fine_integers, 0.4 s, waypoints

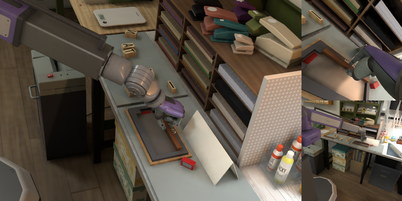R 641 -464 794, 0 -2 -100, 98 -18 0, 0, tips 15 35 123, 16 62 122, 7 33 70, -8 28 64, -18 31 56. Base. Camera 78 -1211 1613, 43 66 -61, 87 -49 8
64073,-46383,79388,24074,20011,-206,0,1536,3518,12262,1583,6181,12216,662,3270,7021,-807,2835,6430,-1760,3083,5624,0,0,0

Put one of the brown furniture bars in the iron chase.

64076,-46384,80033,24073,20007,-205,266,1538,2993,12209,1484,6764,12330,662,3271,7123,-807,2835,6530,-1675,3081,5793,15,0,0
